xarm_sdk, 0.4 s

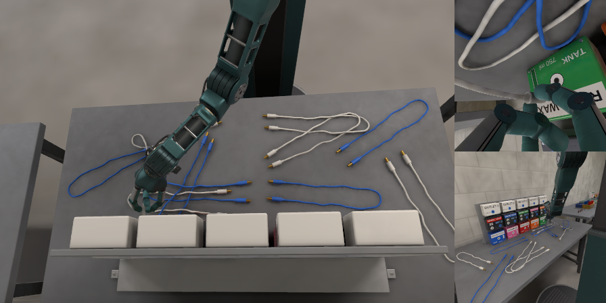R 512 -412 842, 59 -41 -70, 81 29 51, 22, tips 0 29 107, 12 7 153, -12 7 153. Base. Camera 685 -52 1799, -33 -10 -94, 2 99 -11
arm.set_servo_cartesian([511.9, -412.2, 842.5, 143.7, 30.2, 89.1])
arm.set_gripper_position(126)
arm.move_thumb(0.0, 29.3, 106.6)
arm.move_index(12.4, 7.2, 153.1)
arm.move_middle(-12.2, 7.0, 152.9)
base.move(0.0, 0.0, 0.0)

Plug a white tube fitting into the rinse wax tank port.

arm.set_servo_cartesian([515.8, -408.7, 832.1, 143.6, 29.7, 89.6])
arm.set_gripper_position(41)
arm.move_thumb(0.0, 29.3, 106.4)
arm.move_index(4.5, -0.8, 148.4)
arm.move_middle(-3.4, 0.1, 147.8)
